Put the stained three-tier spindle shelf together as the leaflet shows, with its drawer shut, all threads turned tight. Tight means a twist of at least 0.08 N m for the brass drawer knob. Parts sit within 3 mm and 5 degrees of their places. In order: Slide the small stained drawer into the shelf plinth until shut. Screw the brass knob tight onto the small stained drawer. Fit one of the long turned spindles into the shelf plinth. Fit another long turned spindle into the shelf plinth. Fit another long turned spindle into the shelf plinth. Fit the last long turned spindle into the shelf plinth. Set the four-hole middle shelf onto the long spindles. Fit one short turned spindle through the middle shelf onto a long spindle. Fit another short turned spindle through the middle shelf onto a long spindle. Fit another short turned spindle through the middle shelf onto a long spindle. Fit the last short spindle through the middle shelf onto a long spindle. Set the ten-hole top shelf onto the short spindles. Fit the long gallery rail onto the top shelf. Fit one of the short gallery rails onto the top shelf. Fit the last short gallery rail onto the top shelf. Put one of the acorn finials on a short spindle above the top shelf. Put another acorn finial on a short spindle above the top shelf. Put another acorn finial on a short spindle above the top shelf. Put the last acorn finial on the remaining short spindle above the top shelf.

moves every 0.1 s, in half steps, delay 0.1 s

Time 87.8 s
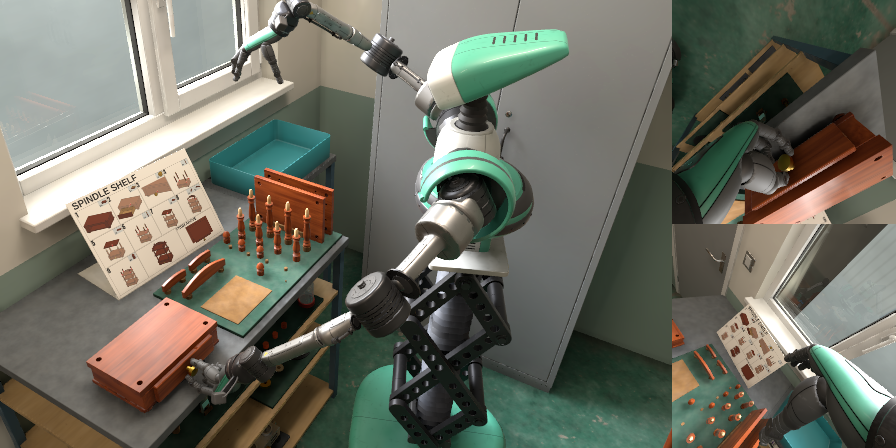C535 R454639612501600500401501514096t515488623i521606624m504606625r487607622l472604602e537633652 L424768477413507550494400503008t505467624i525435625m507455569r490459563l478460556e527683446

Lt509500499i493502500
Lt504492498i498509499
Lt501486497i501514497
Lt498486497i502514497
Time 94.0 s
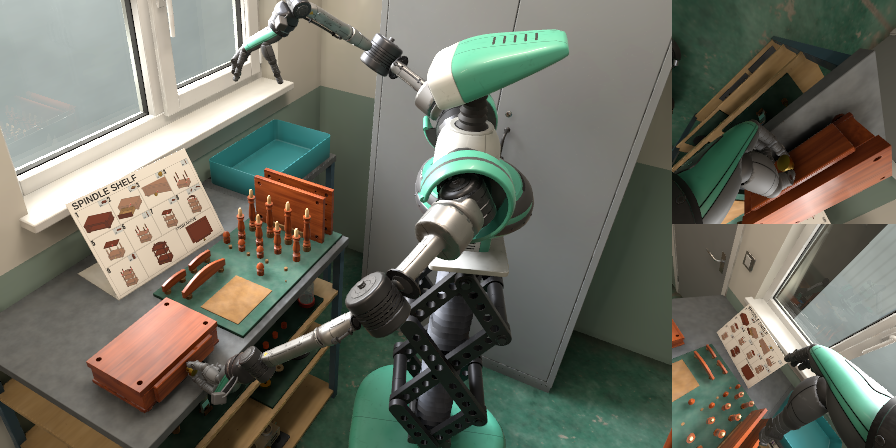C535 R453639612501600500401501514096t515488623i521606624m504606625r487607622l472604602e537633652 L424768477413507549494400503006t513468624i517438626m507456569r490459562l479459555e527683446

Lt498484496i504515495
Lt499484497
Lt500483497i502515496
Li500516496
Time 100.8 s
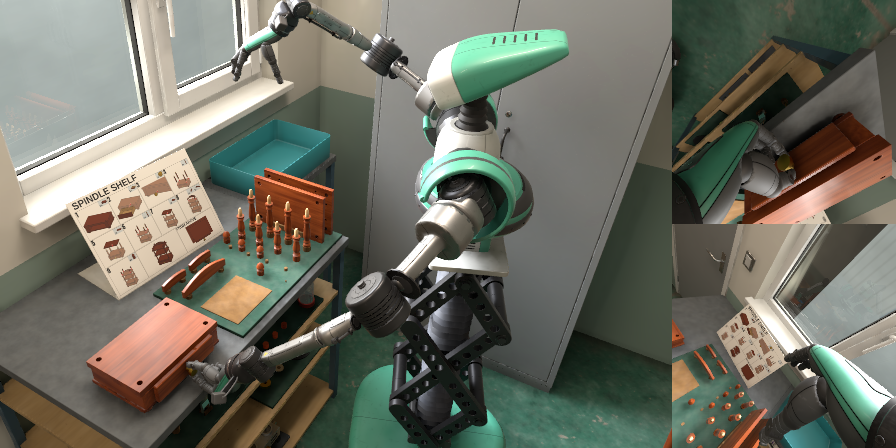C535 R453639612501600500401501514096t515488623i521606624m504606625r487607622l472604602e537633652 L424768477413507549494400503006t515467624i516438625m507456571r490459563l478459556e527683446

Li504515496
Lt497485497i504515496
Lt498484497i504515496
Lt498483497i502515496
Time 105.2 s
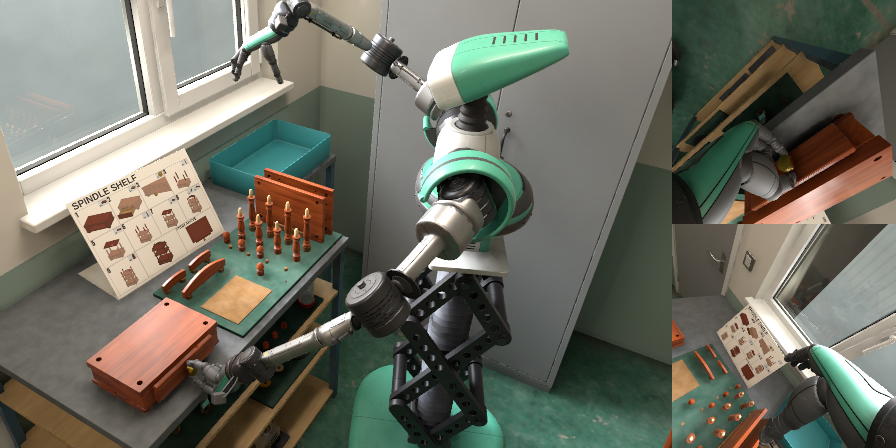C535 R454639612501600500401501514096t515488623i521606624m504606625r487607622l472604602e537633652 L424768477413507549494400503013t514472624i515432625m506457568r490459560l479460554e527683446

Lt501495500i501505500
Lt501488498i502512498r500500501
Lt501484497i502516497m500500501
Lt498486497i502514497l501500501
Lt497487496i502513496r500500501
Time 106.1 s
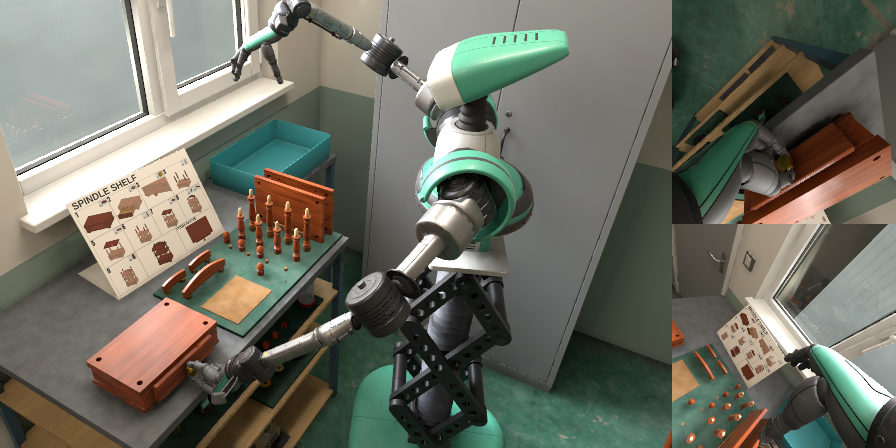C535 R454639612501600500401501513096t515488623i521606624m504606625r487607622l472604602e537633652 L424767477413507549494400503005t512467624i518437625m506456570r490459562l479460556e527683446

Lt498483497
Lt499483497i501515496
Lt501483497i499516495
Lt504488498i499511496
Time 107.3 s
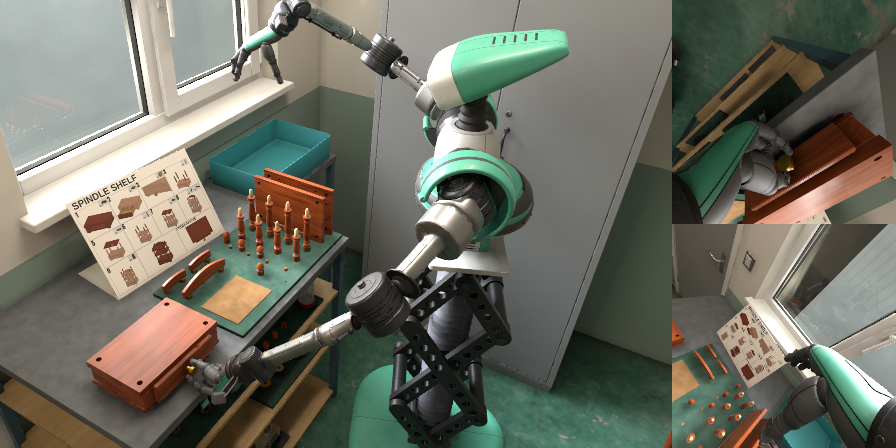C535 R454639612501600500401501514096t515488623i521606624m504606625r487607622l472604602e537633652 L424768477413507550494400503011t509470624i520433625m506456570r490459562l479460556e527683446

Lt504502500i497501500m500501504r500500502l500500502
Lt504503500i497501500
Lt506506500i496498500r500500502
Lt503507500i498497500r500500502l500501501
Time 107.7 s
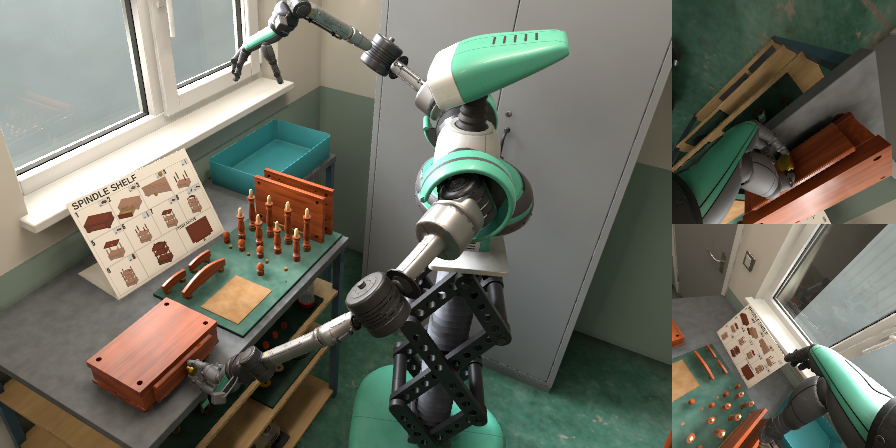C535 R454639612501600500401501514096t515488623i521606624m504606625r487607622l472604602e537633652 L424768477413507550494400503011t513471624i517433625m506457574r490459564l479460558e527683446

Lt502506500
Lt501505500l500501501
Lt500502500
Lt499499500
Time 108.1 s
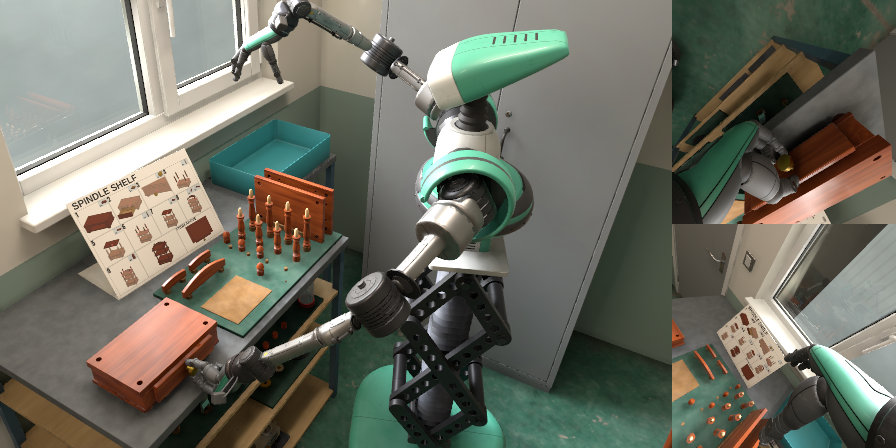C535 R454639612501600500401501514096t515488623i521606624m504606625r487607622l472604602e537633652 L424768477413507549494400503020t516478624i515430625m507457574r490459566l478461559e527683446

Lt499498500
L503500500t499498500
L504500498
L505500497
L505498497
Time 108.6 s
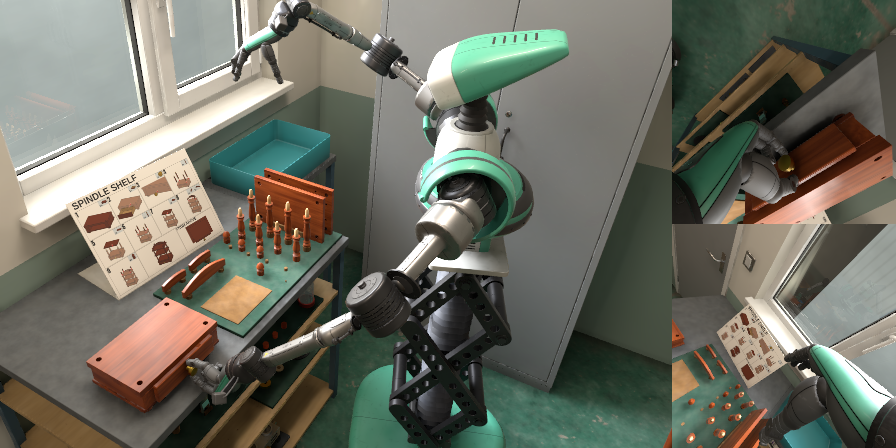C535 R454639612501600500401501514096t515488623i521606624m504606625r487607622l472604602e537633652 L424768477413507549494400503018t515477624i515430625m507457574r490459566l478461559e527683446

L505500497
L505500497
hold
hold
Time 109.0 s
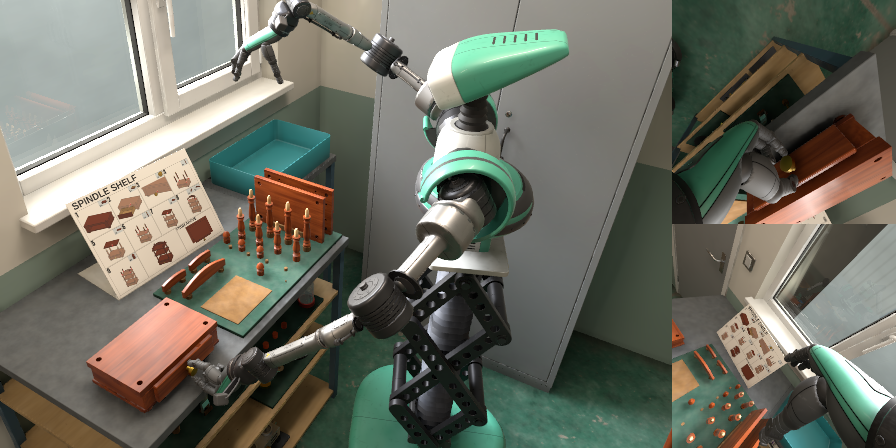C535 R454639612501600500401501514096t515488623i521606624m504606625r487607622l472604602e537633652 L425768476413507549494400503018t515477624i515430625m507457574r490459566l478461559e528683445

hold
L503500500t500495500i500505500
L504500498
Li500506500
Lt500496500i501506500
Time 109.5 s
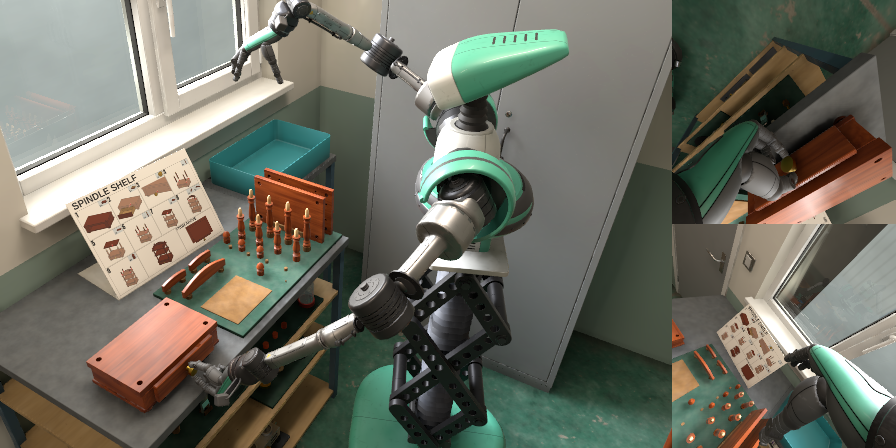C535 R454639612501600500401501514096t515488623i521606624m504606625r487607622l472604602e537633652 L426768476413507549494400503012t515472624i515435626m507457574r490459566l478461559e528683445

Lt500496500i500501500
Lt500498500i501504499
Lt500494498i501508497m500500498r500500499l501500499
Lt501490497i502512496m500500497r500500497l501500497
L500498500t501489497i502512497m500500497
Lm500500497r500500497l501500497
Lm500500497r500500497
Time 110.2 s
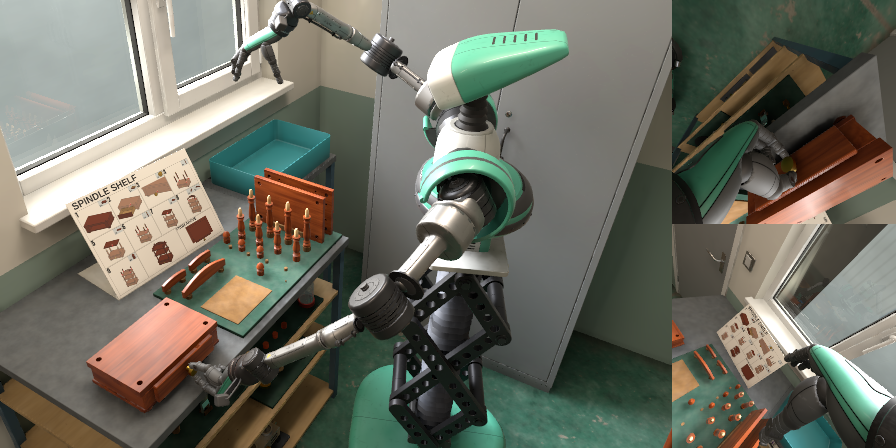C535 R453639612501600500401501514096t515488623i521606624m504606625r487607622l472604602e537633652 L426768476413507550494400503009t516471624i516436626m507457571r490459563l479461557e528683445

Li501512496m500500497l500500498
Lt501494498i501506498m500500502r500500502l500500502
Lt500504500i500496500m500500505r500500504l500500503
Lt500505500i500495500r500500504l500500504
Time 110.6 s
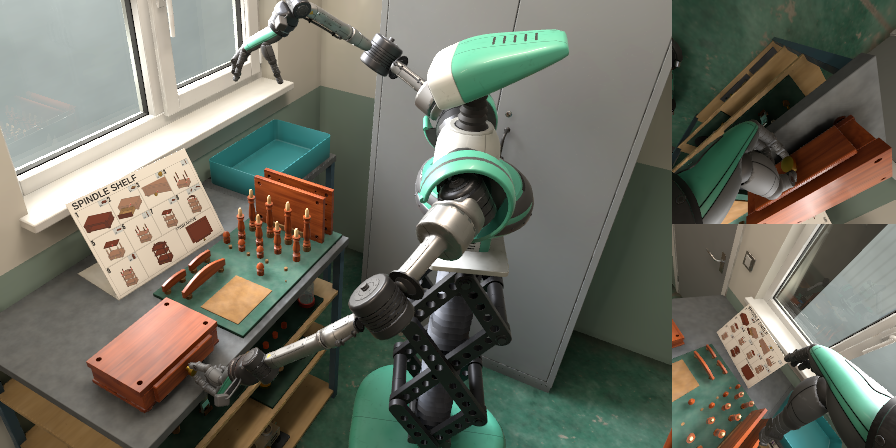C535 R453639612501600500401501514096t515488623i521606624m504606625r487607622l472604602e537633652 L426768476413507549494400503009t516471624i515436625m507457569r490460562l479461555e528683445

Lm500499504r500500503
Lt501502500i499498500r500500503l500500502
Lt502501500i499500500m500499502
Lt501499500i499502500m500500502r500500502l501500502
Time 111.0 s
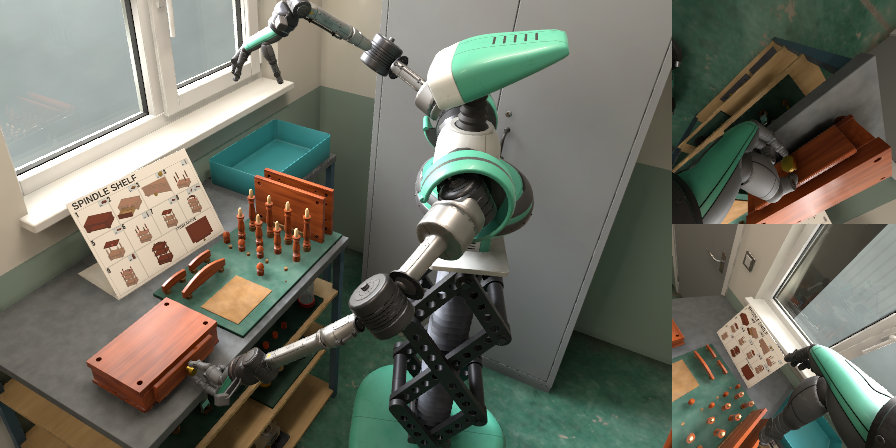C535 R454639612501600500401501514096t515488623i521606624m504606625r487607622l472604602e537633652 L426768476413507549494400503017t517475624i515431626m507456575r490460567l479461560e528683445

Lt501494499i501506499
Lt500487498i501512498
Lt500484497i502515497r500500501
Lt497487497i502514497m499499501
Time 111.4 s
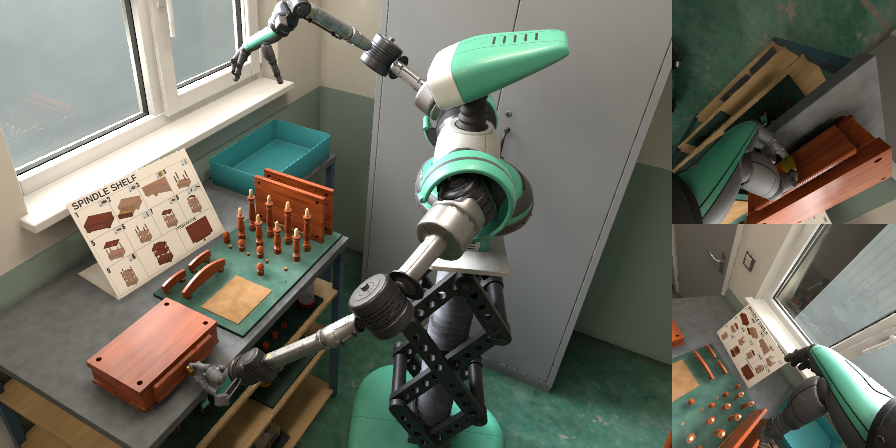C535 R453639612501600500401501514096t515488623i521606624m504606625r487607622l472604602e537633652 L426768476413507549494400503009t517470624i515436625m507456577r490460569l480461561e528683445

Lt497488497i503514496
Lt497487497i504514496l500500501
Lt497486497i504515496
Lt497485497i504515496
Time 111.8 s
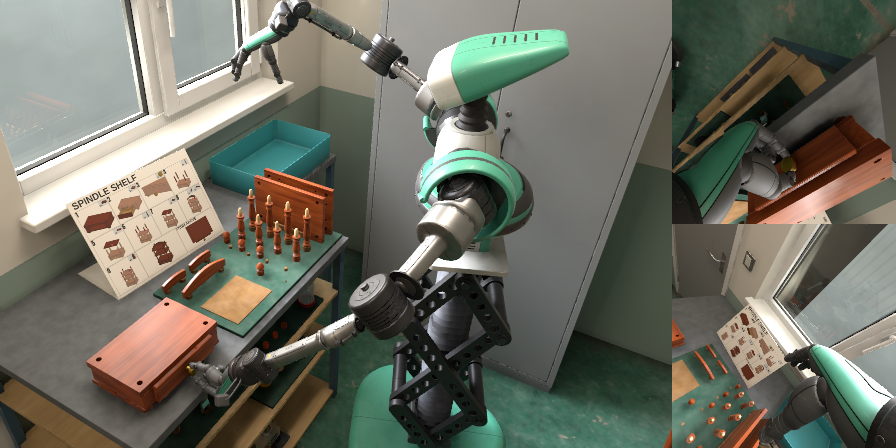C535 R453639612501600500401501514096t515488623i521606624m504606625r487607622l472604602e537633652 L426768476413507549494400503009t513470624i518437626m506455578r490460569l479461562e528683445

Lt498484496i504516495
Lt499484496m500500501
Lt501484497i500516495r500500501
Lt502484498
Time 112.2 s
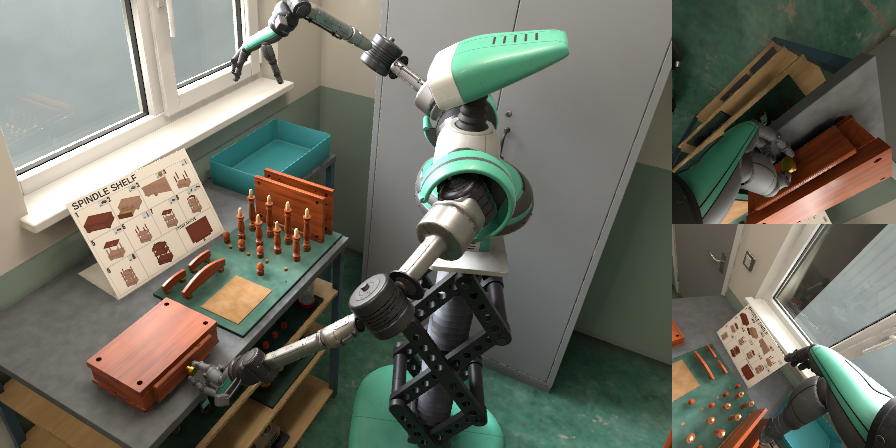C535 R454639612501600500401501514096t515488623i521606624m504606625r487607622l472604602e537633652 L426768476413507549494400503005t506467624i526440626m506455578r490460569l479461562e528683445

Lt497498500i503502500
Lt495501500i504499500
Lt496503500i504498500
Lt500505500i499495500
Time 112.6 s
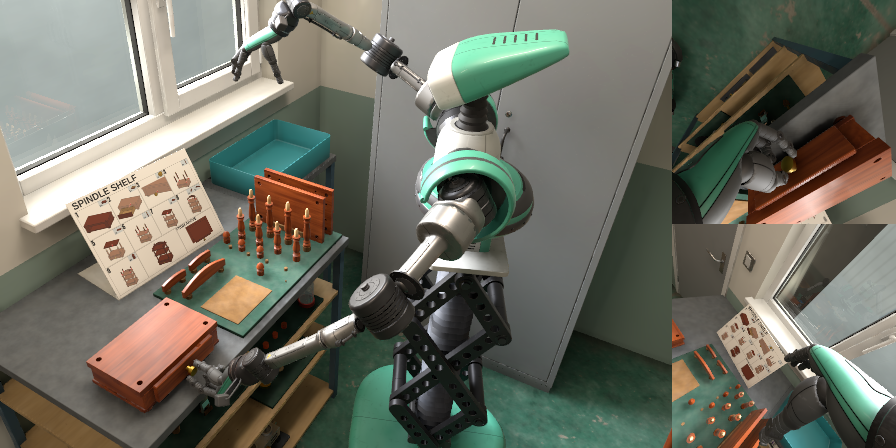C535 R454639612501600500401501514096t515488623i521606624m504606625r487607622l472604602e537633652 L426768476413507550494400503003t500466624i530441626m506455579r490460570l479461562e528683445

Lt508508500i492493500
Lt514508500i486493500
Lt515505500i487495500
Lt509499499i492502499
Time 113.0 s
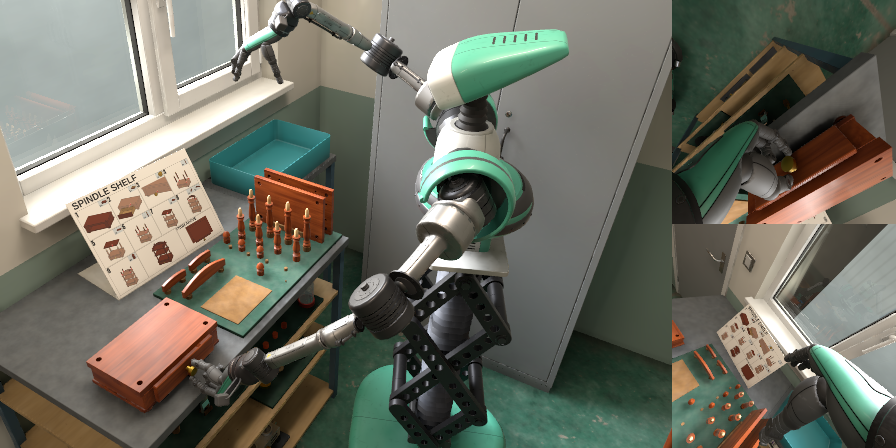C535 R454639612501600500401501514096t515488623i521606624m504606625r487607622l472604602e537633652 L426768476413507550494400503016t513475625i518432626m506455579r490460570l479461562e528683445

Lt504491498i498509498
Lt501485497i501515497
Lt498486497i502515497
hold
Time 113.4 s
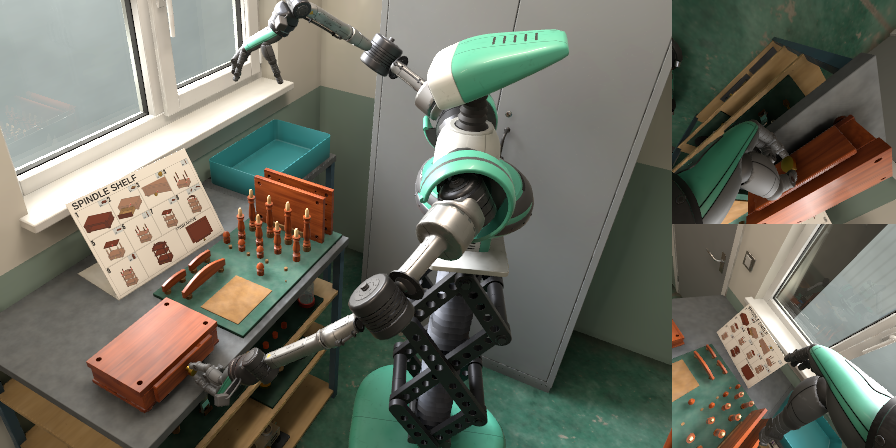C535 R453639612501600500401501514096t515488623i521606624m504606625r487607622l472604602e537633652 L426768476413507549494400503010t516470624i515436625m506455579r490460570l479461562e528683445

Lt497487497i503514496
Li504514496
Lt497486496i505515495
Lt497484496i504515495
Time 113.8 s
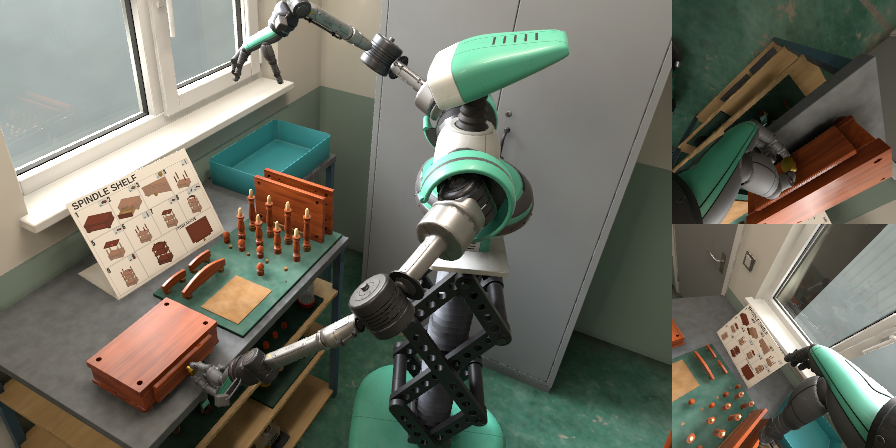C535 R454639612501600500401501513096t515488623i521606624m504606625r487607622l472604602e537633652 L426768476413507549494400503009t512470624i519437626m506455579r490460570l479461562e528683445

Lt498484497i503516495
Lt500483498i502516496
hold
Lt497498500i503503500
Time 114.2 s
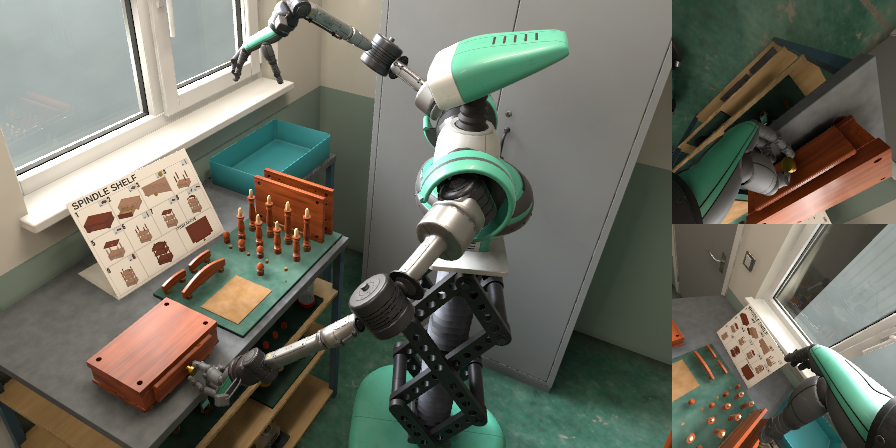C535 R454639612501600500401501513096t515488623i521606624m504606625r487607622l472604602e537633652 L426768476413507549494400503002t504465624i528441626m506455579r490460570l479461562e528683445

Lt496501500i503499500
Lt496502500i504498500
Lt499504500i501496500
Lt505507500i495494500
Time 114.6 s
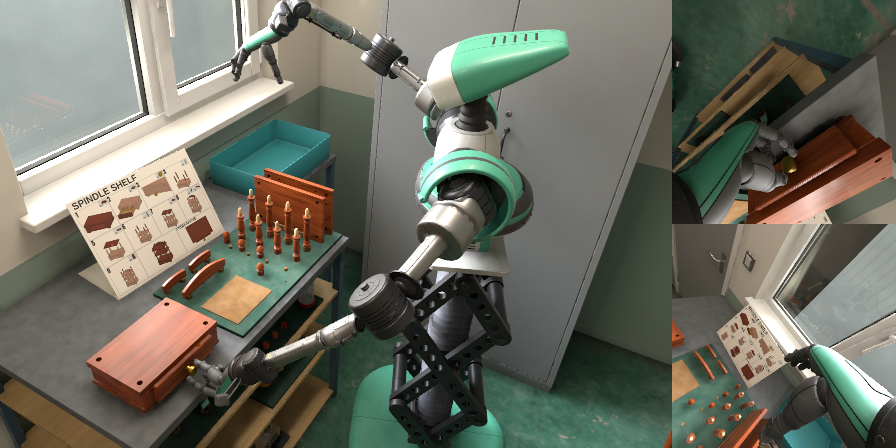C535 R453639612501600500401501514096t515488623i521606624m504606625r487607622l472604602e537633652 L426768476413507550494400503004t500467624i531440626m506455579r490460570l479461562e528683445

Lt512508500i488493500
Lt515506500i485494500
Lt512501499i490499499
Lt506494499i496506499
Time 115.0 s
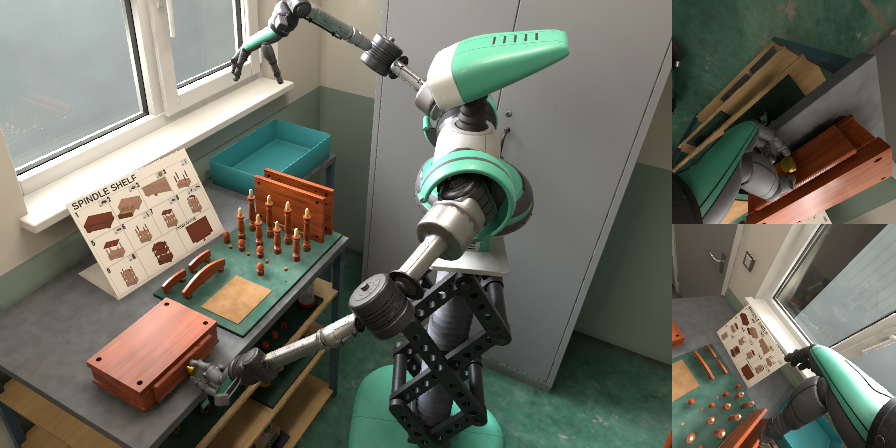C535 R454639612501600500401501514096t515488623i521606624m504606625r487607622l472604602e537633652 L426768476413507550494400503016t514474625i517432626m506455579r490460570l479461562e528683445

Lt502487497i501513497
Lt501485497i502515497
Lt497488497
Lt496488497i502514496
